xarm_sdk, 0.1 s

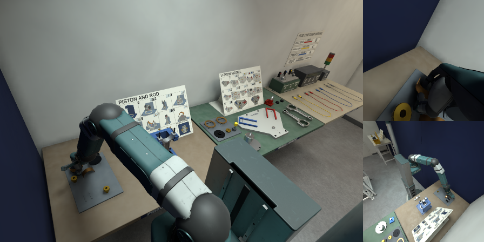R 266 -635 4, 17 1 -99, 6 -100 0, 8, tips 18 28 106, 19 59 108, 6 44 68. Base. Camera 250 139 856, -47 -64 -61, -85 52 10
arm.set_servo_cartesian([266.0, -634.7, 3.7, 179.8, -9.7, 3.5])
arm.set_gripper_position(73)
arm.move_thumb(17.8, 27.9, 106.4)
arm.move_index(18.7, 58.7, 108.2)
arm.move_middle(6.2, 43.6, 68.2)
base.move(0.0, 0.0, 0.0)

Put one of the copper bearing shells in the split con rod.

arm.set_servo_cartesian([266.0, -634.8, 13.5, 179.9, -9.7, 3.5])
arm.set_gripper_position(0)
arm.move_thumb(17.3, 30.0, 105.0)
arm.move_index(19.4, 54.1, 106.0)
arm.move_middle(6.2, 43.6, 65.8)
